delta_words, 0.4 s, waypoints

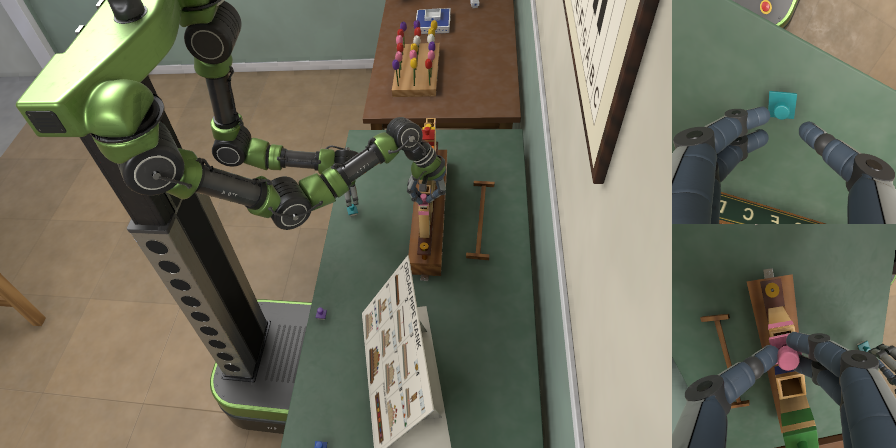R 77 1197 1086, -11 99 1, -97 -11 21, 7, tips 0 -13 145, 12 11 146, -12 13 146. L -155 1402 1306, 0 100 0, -19 0 98, 26, tips 0 22 146, 12 -21 146, -12 -21 147. Base. Camera 1481, -11 76 64, 99 14 0

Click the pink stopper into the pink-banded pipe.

R down 7 tipaway 0 close 7t500507497i500494498m500493498 L left 1 up 1 open 1t500500500i500499500m500500500 B500500500
